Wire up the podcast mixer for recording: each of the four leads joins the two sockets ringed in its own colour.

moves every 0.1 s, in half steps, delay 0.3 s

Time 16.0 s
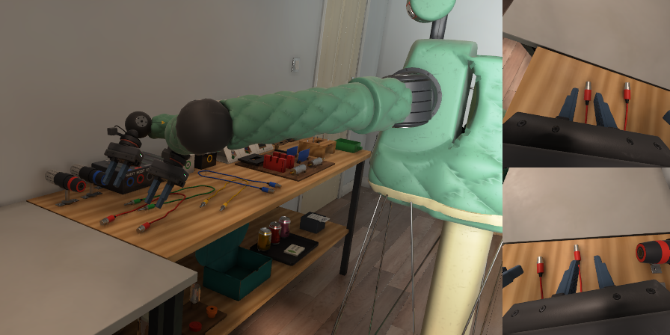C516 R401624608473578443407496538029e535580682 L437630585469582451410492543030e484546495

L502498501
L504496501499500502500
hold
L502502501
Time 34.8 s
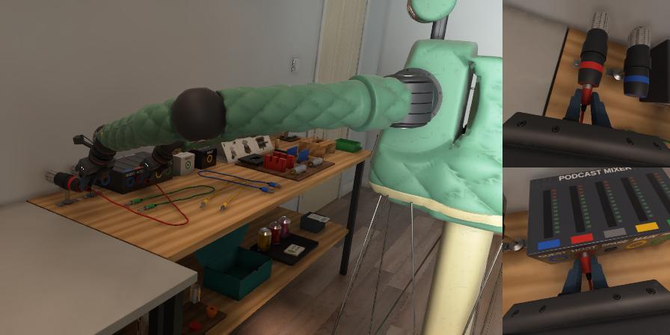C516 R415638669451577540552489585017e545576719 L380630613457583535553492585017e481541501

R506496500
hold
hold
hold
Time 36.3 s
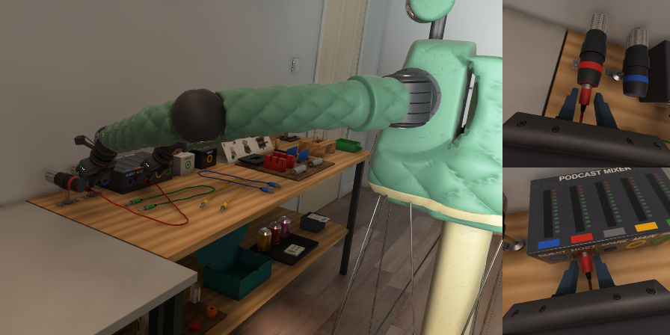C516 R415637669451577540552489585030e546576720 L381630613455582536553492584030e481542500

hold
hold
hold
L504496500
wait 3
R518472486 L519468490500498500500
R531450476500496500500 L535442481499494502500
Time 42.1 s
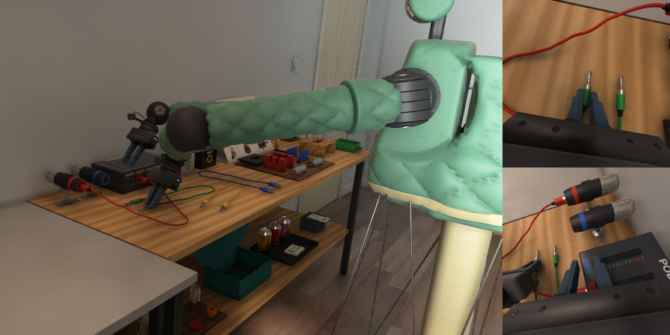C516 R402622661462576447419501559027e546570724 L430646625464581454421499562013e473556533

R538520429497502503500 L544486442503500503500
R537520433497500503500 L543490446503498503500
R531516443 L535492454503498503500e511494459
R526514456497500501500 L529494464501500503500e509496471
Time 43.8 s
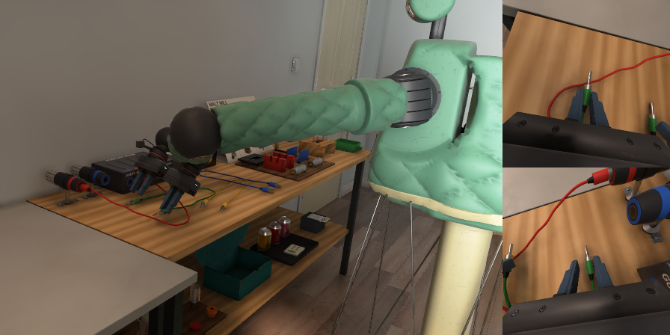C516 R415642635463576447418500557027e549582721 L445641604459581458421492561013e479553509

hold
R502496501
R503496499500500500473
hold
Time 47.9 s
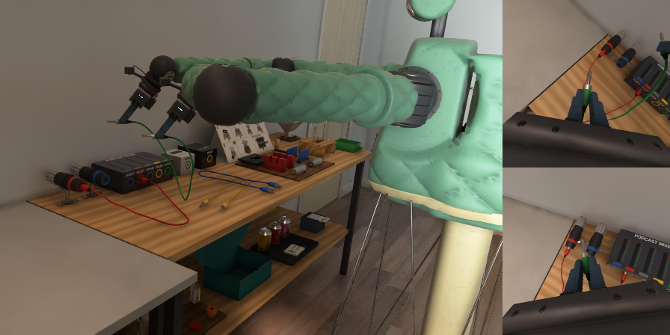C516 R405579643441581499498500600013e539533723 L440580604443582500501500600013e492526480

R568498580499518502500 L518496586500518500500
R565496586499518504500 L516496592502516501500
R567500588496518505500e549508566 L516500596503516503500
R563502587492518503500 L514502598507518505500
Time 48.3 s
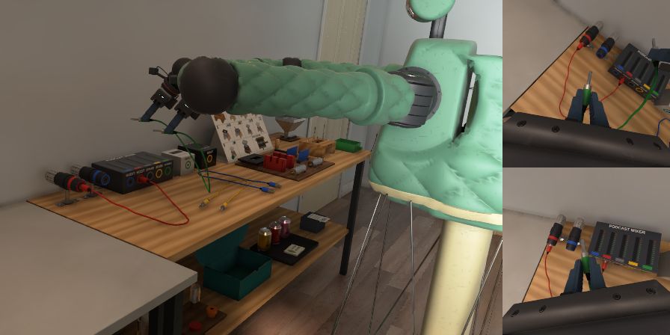C516 R420579661440579506510500599013e549533741 L443580623443582508514500599013e484524493

R560502588490518503500 L511504599509518505500e471512570
R558506587488520504500 L508506600512516507500e473512575
R557508586484518507500 L506506601513516510500
R554518587483518506500 L504516600514516508500
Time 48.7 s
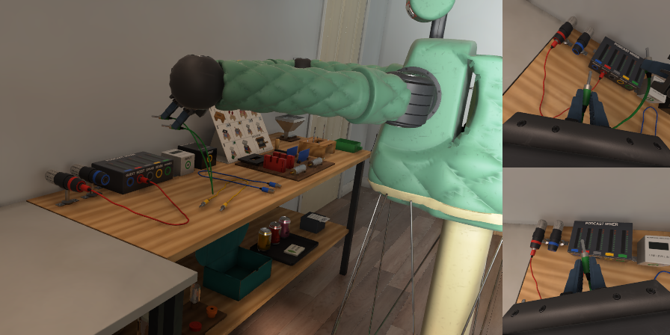C516 R432580677438578510522505597013e559534753 L446581642443580517525497597013e479525505

R550520588482518508500e570538553 L501522601516516508500
R547538578484516509500e568542546 L503538591516514508500
R544552575484514507500 L503554585515512506500
R539566565487514506500 L503570574513512505500
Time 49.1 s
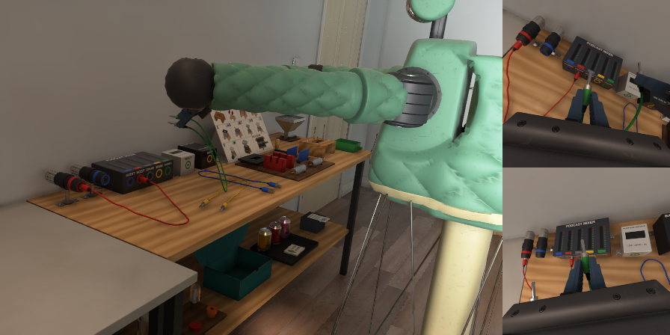C516 R444584699436576510537519591013e580541771 L446585667441574533538489592013e473529523

R533572558489512506500 L503578565513510505500
R529574548491510507500e544554515 L502582555511508504500
R526576542492510505500e539550511 L503584548509508504500
R521570534492508505500e528544505 L503576537507506503500
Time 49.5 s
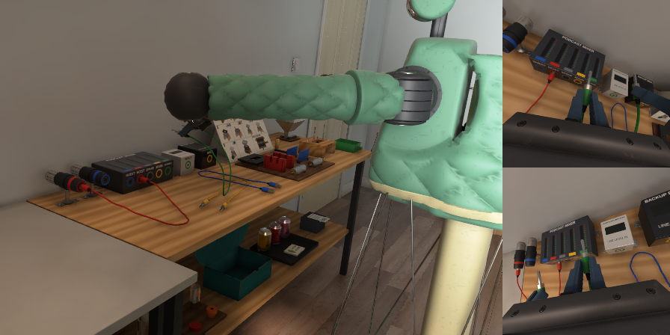C516 R453598714433574509544530584013e594552779 L446599684442568545546481587013e471541534

R518560526494506504500 L502566529506504502500
R512544518 L501550520504502501500
R509532510499502502500 L502536511504502501500
R504516506 L500518504
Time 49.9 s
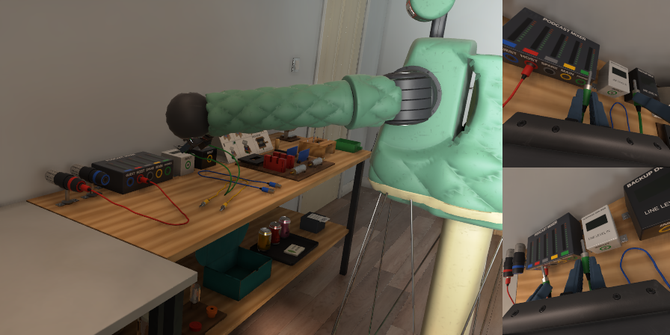C516 R457614722431571509548537579013e603561782 L446616693443564552551478583013e471552542

hold
hold
R503496497
hold
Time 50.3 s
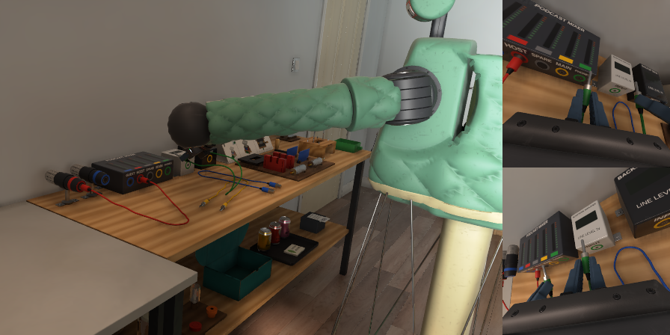C516 R458619724430571509549538579013e605564782 L446622695443563553552477583013e472556543

hold
R501498498 L503498499
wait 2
R499498497 L501498498
hold
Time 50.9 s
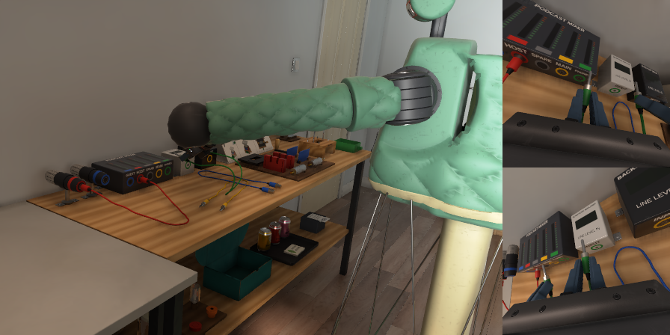C516 R458619724430571509549538579013e605564782 L447622695443563553551477583013e472557543

hold
R501498496
hold
hold
hold
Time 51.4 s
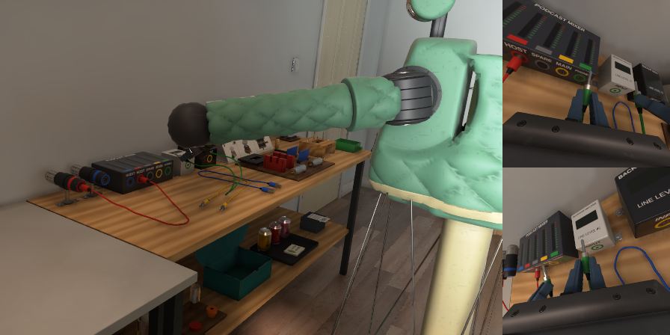C516 R458619724430571509549538579013e605565782 L446622695443563553551477583013e472557543

R510524495 L499522497492504488500
R519552490e500534489 L497546497485506477500
R519568490e501538487 L496558500485506473500
R514568492e497538486 L496558500485506477500
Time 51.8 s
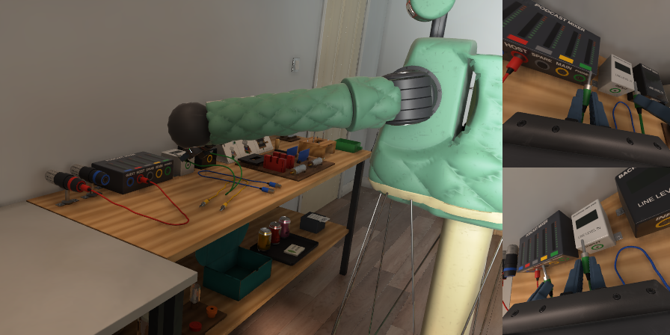C516 R459622723430571509549538579013e605566782 L446624695446566552552477582013e472556544

R503554499e492530486 L491544501492504486500
R492534505 L490528505
R487514506 L489512506
R487502506 L488502508
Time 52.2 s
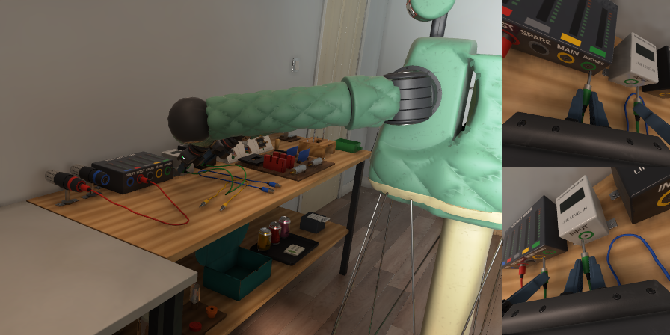C516 R461636722430571509548538579013e606573780 L444637695460578547551477583013e471555548

R488496508 L486496508
R488496508 L487496506
hold
L500496500
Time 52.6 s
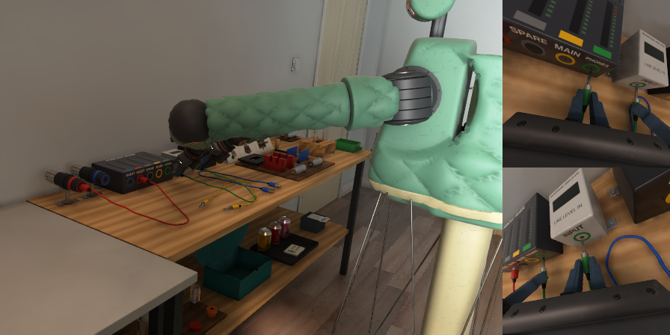C516 R457638724430571509549538579013e605574779 L441638698460578547551476583013e471556551

hold
hold
hold
hold
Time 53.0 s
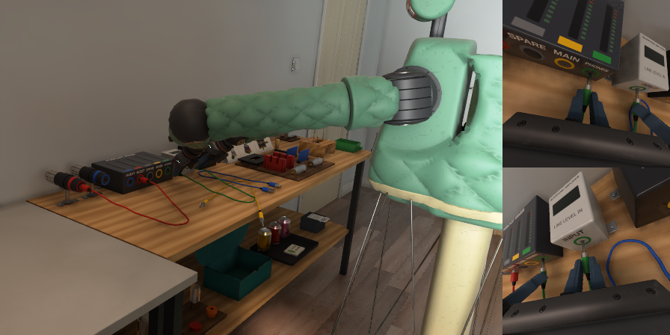C516 R456638725430571509549538579013e604574779 L440638698460578547551476583013e471556551

R492496505 L492496505
R481496510 L483496511
R478496513 L480498514
R478496513499500502500e475496488 L477498515
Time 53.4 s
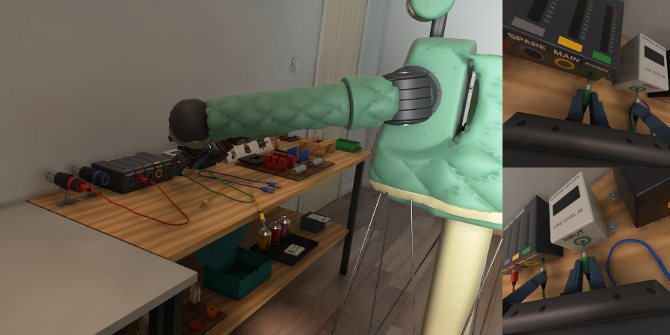C516 R456638725430571509549538579013e604574778 L439638698460578547551476583013e471556552

R475496514499500502500 L477498515
R470496516 L472496517
R479498511 L480498512
hold
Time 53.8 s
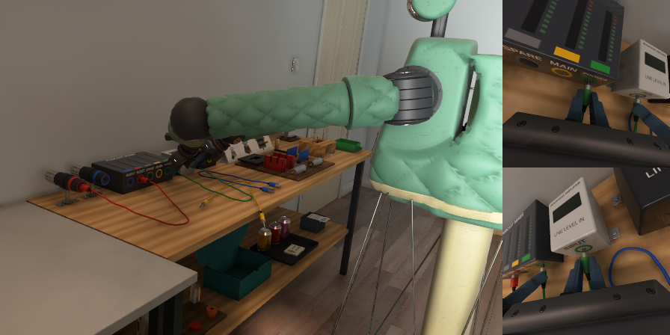C516 R452638727431572508549538578013e601572777 L436638701460579547551477583013e471555556

hold
R496498500 L497498503
R503498497 L505498498
R506498496
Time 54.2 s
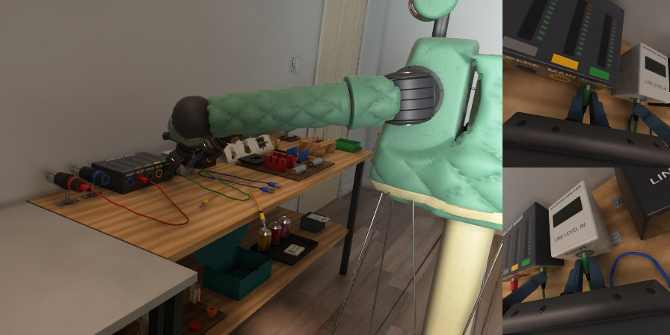C516 R451638728431572508549538578013e600572777 L435638701461580546551477583013e471555557

L505498498
L505496498
hold
hold
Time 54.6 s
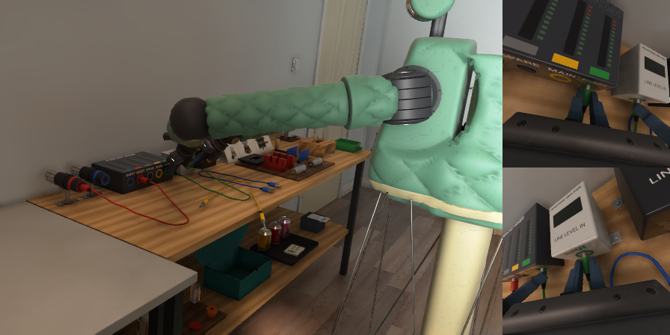C516 R451638728430571509549538579013e601573778 L435638701460578547551477583013e471555555

hold
hold
R501498496 L503498499
R501498496500500500513 L503498499500500500513
R501498498 Le500500517
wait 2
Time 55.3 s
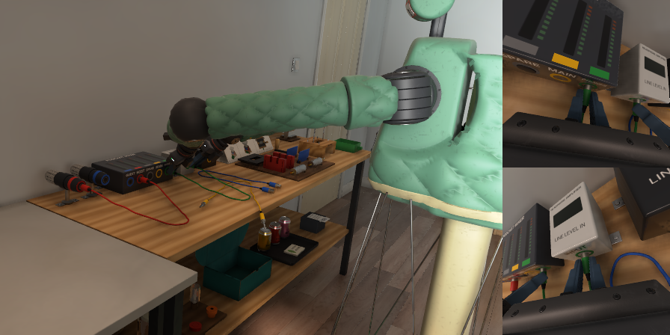C516 R451638728430571509549538579013e601573777 L435638701459578547551477583017e471555555

hold
hold
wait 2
R503496499
hold
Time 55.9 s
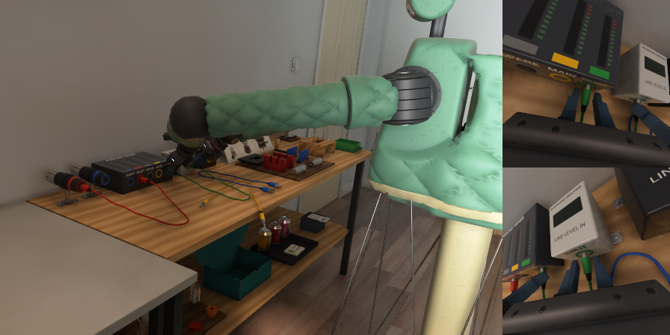C516 R451638728430571509549538579026e601573777 L435639701459578547551477583026e471554556

hold
R524474494 L515470484
R546452488501496498500e519476518 L525440469498500499500
R541452473503482497500e511464517 L515412472497502497500
R522464459505468498500e493464508 L501398481498502495500
R508474452507460498500e478466500 L485392488497502492500
R502480451508458497500e475462499 L482396491495502492500
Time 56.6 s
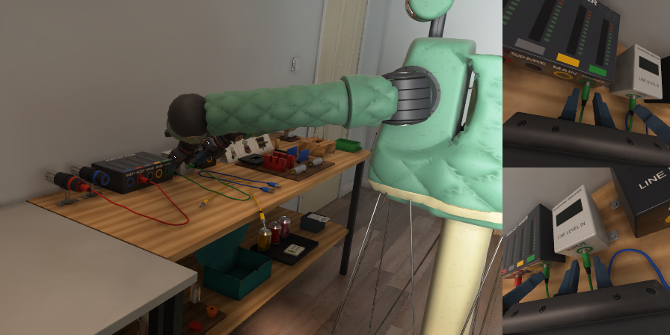C516 R457632726430571507547538580026e606568781 L438631698460579546551477583026e470548550

R501482447508456497500e469456497 L484392492495498492500
R500480444509456499500 L495394485497492492500
R504480439509454499500 L520402476497480490500
R508482436509454499500 L544410464496466488500
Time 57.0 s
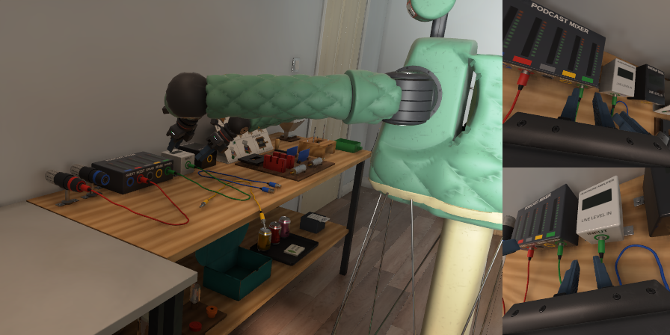C516 R458627716432573490521532592026e603559783 L435608695465582545551477583026e469534547

R508486441508460501500e461468485 L564430456498456489500e501466496
R508490447506466500500 L574452454500452489500e501474496
R507492454506472500500 L578470453502450490500e501488498
R508496458504474501500 L583480453502448490500e500494500
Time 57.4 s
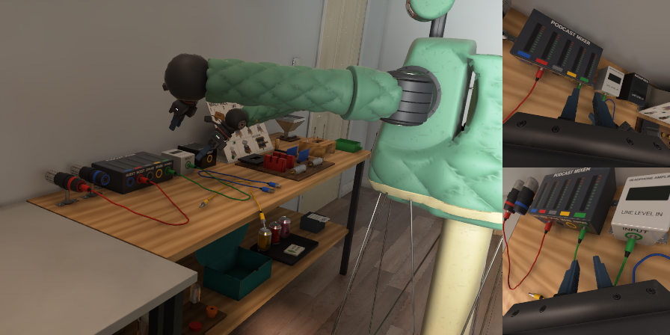C516 R459624703438574474489525596026e597551781 L440587689464586536532475591026e469524543

R508496462504478501500 L586486454504448491500e500496506
R509496465504480501500 L588492455504448491500
R509496465504482501500 L588496455505448491500
R509498467504484501500 L590500456505448493500
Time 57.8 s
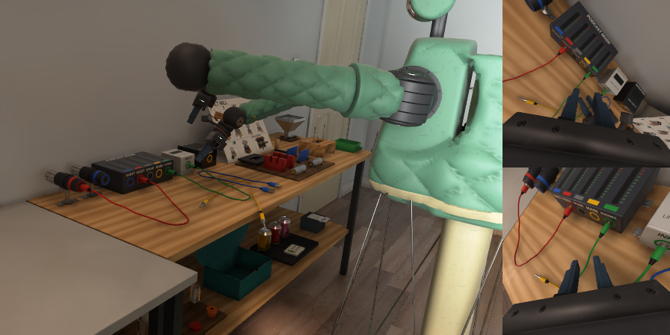C516 R460623694444575464469521593026e593547780 L457581679459588523494472596026e470520540

R509498467504482501500 L590506456504448495500
R509500465502482501500 L588512455506446496500e496514520
R511500461502480501500 L586520454508446497500
R511500459503478503500 L585526453507446498500
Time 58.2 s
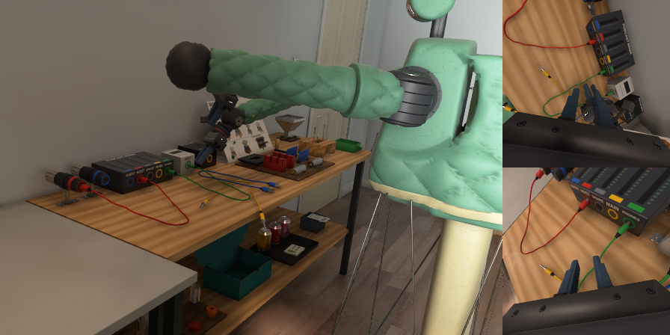C516 R461623686448575459456518588026e590547778 L476580669457590510457470585026e470521542

R514502458505476504500 L582536455505448498500
R516504455505472504500 L579546456504446500500e496518533
R514506452505470504500 L572556457504448501500e497498535
R516506453505470504500 L570564458504448501500e497490535
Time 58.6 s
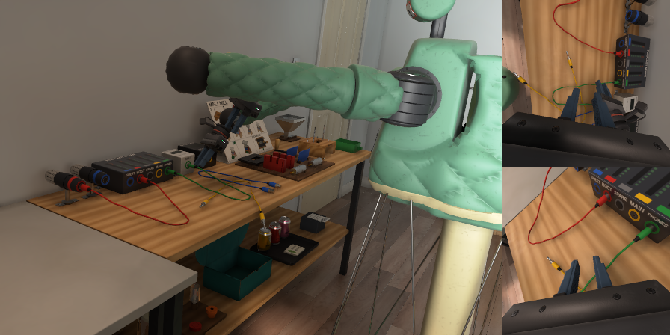C516 R463624678454575453442515580026e587549776 L494585659457590498427466560026e469526545

R520512448505466504500e475534477 L568578458504448501500e497492546
R517504446504464506500e474528473 L558578460501450503500e500504543
R518510447502464507500e474534473 L551586462499454502500e495544535
R520514448502464507500e473538470 L547596462499456502500e497576525
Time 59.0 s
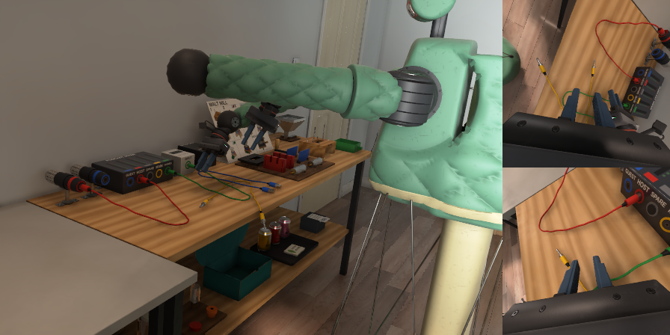C516 R466626668464576446425510565026e582552772 L509599649459590485410464526026e469523554

R518512449504466506500e475538471 L538594470499462502500e501582513
R516510453504466506500e476536469 L531592471499466502500e502582507
R516508459502470505500 L525582475499470502500e504568501
R515506467500478504500 L517564483499478502500
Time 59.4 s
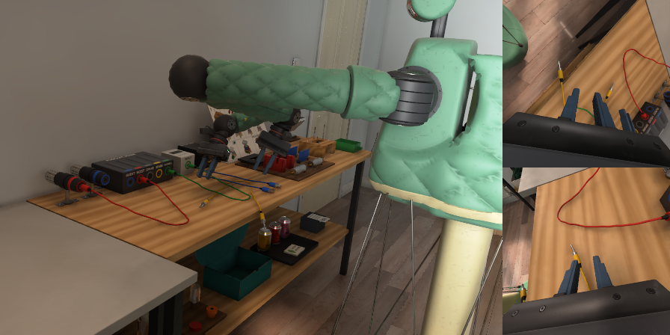C516 R470629657476576440410505543026e578557767 L520619641465589472408462494026e469536560

R512504479500484504500 L513546490498486499500
R508502486501488503500 L509530493498490499500
L506514496
R503498497 L503504499
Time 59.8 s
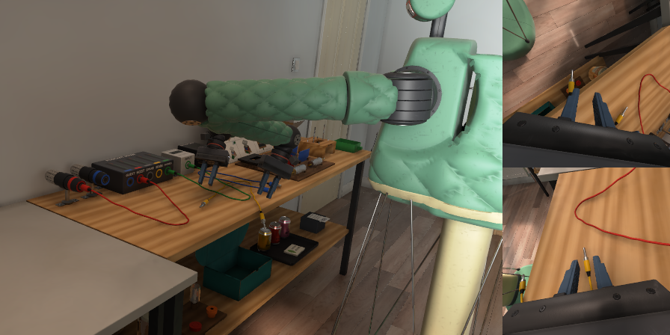C516 R473631648485576437403501524026e574561763 L524636637470589464411461476026e470548561

hold
hold
hold
hold
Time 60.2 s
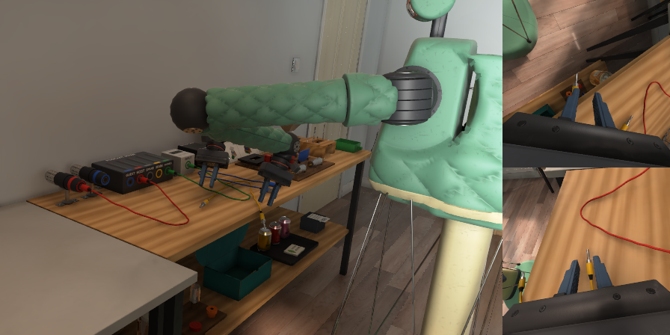C516 R473632647487576437402500520026e574562762 L525639636472588463412461474026e470550561

R502498501 L502496501
hold
R502498501
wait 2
R504516501506508500500 L512518507507506505500
R504536501513516499500 L519540512512510507500
R504544501511512498500 L510548508510510506500
R502542501507504498500 L497544501506506502500
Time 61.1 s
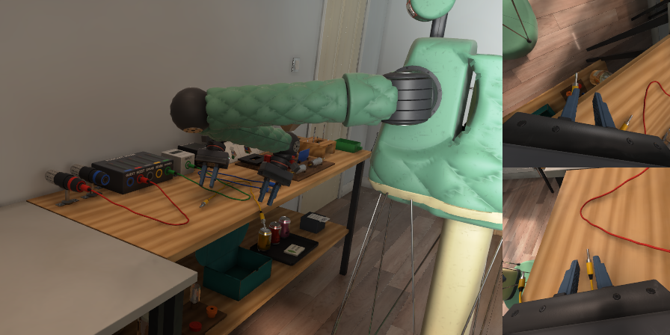C516 R473632647487577437402500521026e574561763 L525639636471589464412461474026e470551562

R503536499 L493534497
R503526499 L493524497502500501500e501506496
R503520499 L493518497
R503516499 L494514498
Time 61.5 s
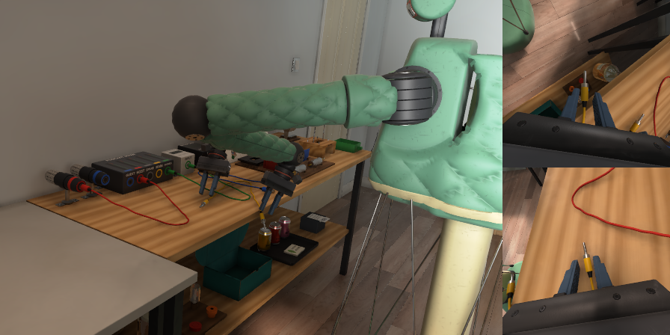C516 R473642648484581444404500527026e572562761 L526650638467590471412459477026e471557562

L498508499
R502500501
hold
R502498501500500500474 L503498499500500500474
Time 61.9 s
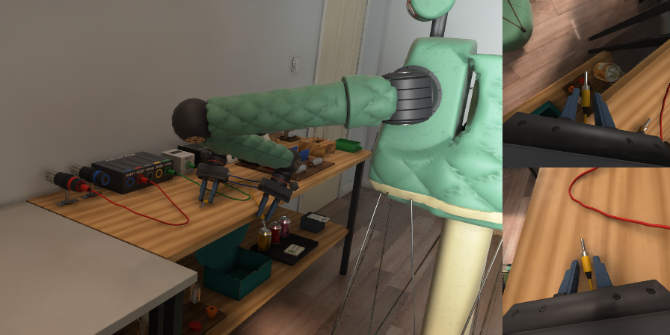C516 R473646647484581444404500527026e572564760 L524654637466590471412459477026e471557561

hold
hold
hold
hold
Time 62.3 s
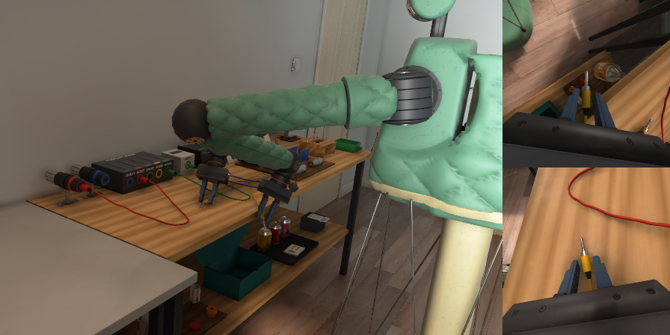C516 R473647648484581444404500527014e572565760 L524654637466590471412459477016e472557561

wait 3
R501466498e494486500 L501466498
R497436497500504500500 L494436493498502499500
R485428490500512500500 L475428471498510495500
R471438480501522498500 L455436446495518492500
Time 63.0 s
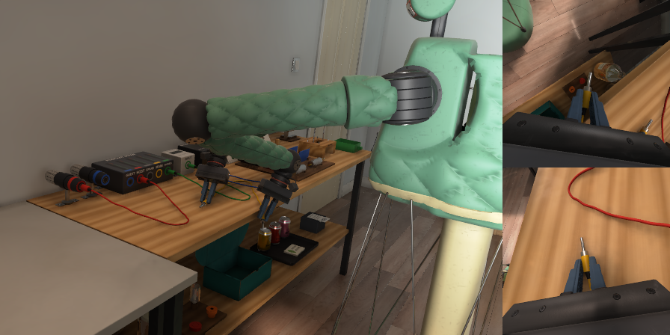C516 R474647648484581444404500527013e572565760 L524653637466590471412459477013e472557561

R460446476503528499500 L439442431494522489500e498426394
R456452474502528501500 L436446428494524489500e506428391
R458456475502528501500 L437452430493524491500e512438391
R461456478502530501500 L436452432490524492500
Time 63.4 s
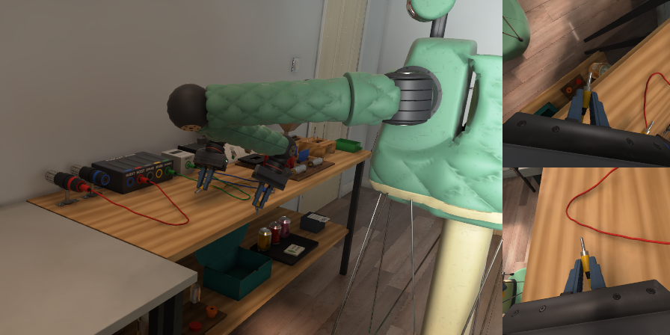C516 R467631644477582447409501541013e567553759 L514638627468591472407464489013e470542543

R462450481502532501500 L437446435490526492500
R463450484501534498500 L443442437488530491500
R463438484501538498500 L447432439487534490500
R467430485503542499500 L451424444485536490500e532442422
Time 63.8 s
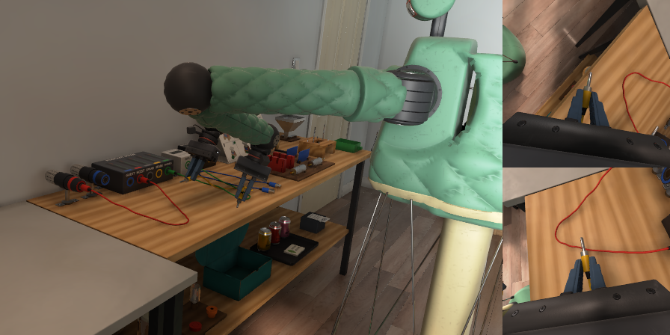C516 R458622639465582455420500561013e560544754 L500627612470591473405471509013e474529519

R473424487503544499500 L456414453482538491500
R478416491501546498500e470454467 L462406460479540492500
R482410497501548498500 L470402467479542494500
R486408499501550498500 L476398473478544496500e525452469
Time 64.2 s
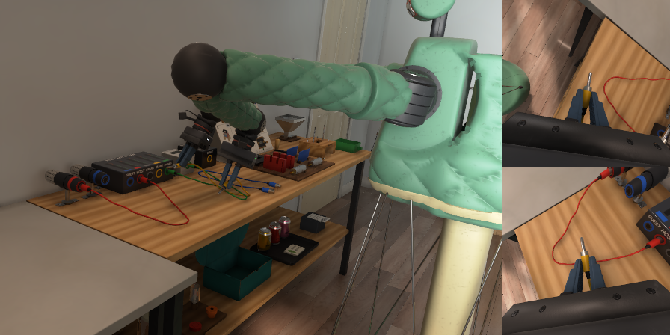C516 R449608636455583468443500582013e555534748 L488611599469591471409481537013e481516500

R491414501501546498500 L482402480478542496500e521452478
R494418500501542498500 L485410488479538498500e516460481
R497434503501534498500 L494428493485530501500e513472490
R499446504501526498500 L497442497487524499500e508476495
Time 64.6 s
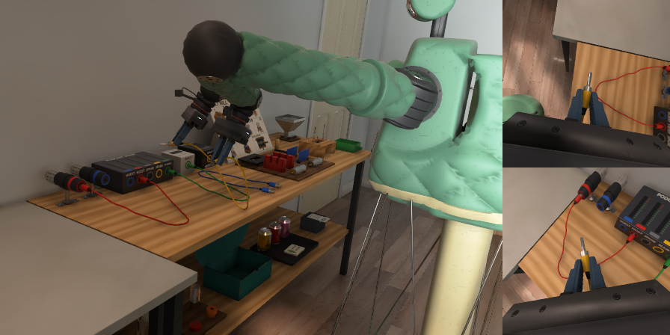C516 R446589635447584487476500597013e550521742 L482590593463587468426493567013e488505491

R504470501500514500500 L500468500492514499500
L501488503497504501500
hold
R501498503500500500500
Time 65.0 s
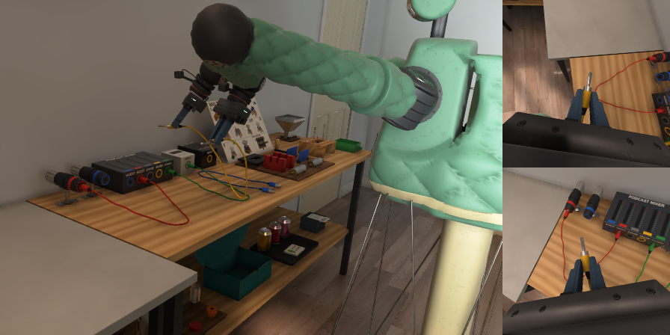C516 R445578635447585497495500600013e549513738 L480578591458585467439500579013e491499489

hold
R504496500
hold
R506494500
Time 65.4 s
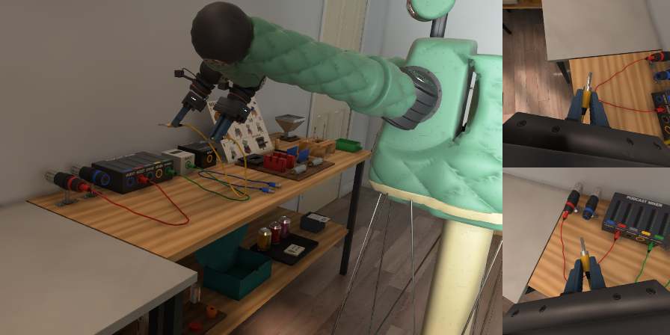C516 R445578635447585497495500600013e549514738 L480578592458584467439500579013e491499489

L504496501
hold
hold
hold
